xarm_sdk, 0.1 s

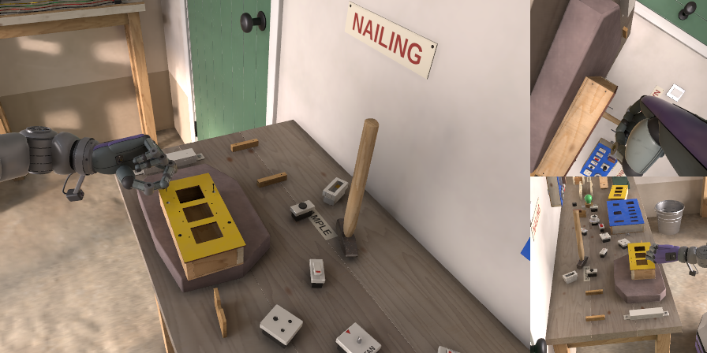R 623 165 130, 40 -90 -17, 92 39 5, 0, tips 17 42 103, 20 51 102, 5 42 113, -8 29 65, -17 31 58. Base. Camera 502 -407 601, 37 69 -62, 89 -45 3
arm.set_servo_cartesian([623.3, 164.6, 129.5, 162.4, 79.9, 95.8])
arm.set_gripper_position(0)
arm.move_thumb(16.7, 42.5, 102.5)
arm.move_index(20.2, 51.1, 102.3)
arm.move_middle(5.0, 41.9, 112.7)
arm.move_ring(-7.6, 29.2, 65.0)
arm.move_little(-17.2, 30.5, 57.8)
base.move(0.0, 0.0, 0.0)

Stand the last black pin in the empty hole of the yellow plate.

arm.set_servo_cartesian([622.8, 164.5, 125.8, 162.4, 79.9, 95.8])
arm.move_thumb(19.1, 55.5, 93.6)
arm.move_index(22.9, 38.4, 91.3)
arm.move_middle(4.9, 42.0, 112.9)
arm.move_ring(-7.8, 29.4, 63.8)
arm.move_little(-16.6, 30.6, 58.8)
base.move(0.1, 0.0, 0.0)
